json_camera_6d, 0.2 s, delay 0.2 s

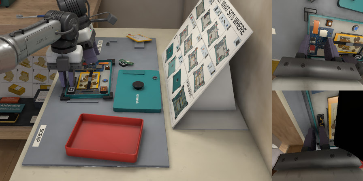R -202 -30 961, -1 85 53, 100 -1 3, 13. L -142 -112 1048, 28 81 51, -1 53 -85, 39. Base. Camera 518, 1 -85 -53
{"right": {"position": [-0.202, -0.030, 0.961], "rotation": [-0.029, -0.531, 0.847, 1.000, -0.008, 0.029], "gripper": 0.013}, "left": {"position": [-0.142, -0.112, 1.048], "rotation": [0.959, -0.233, -0.158, -0.009, 0.533, -0.846], "gripper": 0.039}, "base": [0.000, 0.000, 0.000]}

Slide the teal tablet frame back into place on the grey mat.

{"right": {"position": [-0.202, -0.031, 0.960], "rotation": [-0.029, -0.531, 0.847, 1.000, -0.008, 0.029], "gripper": 0.000}, "left": {"position": [-0.142, -0.112, 1.048], "rotation": [0.959, -0.234, -0.158, -0.009, 0.533, -0.846], "gripper": 0.039}, "base": [0.000, 0.000, 0.000]}
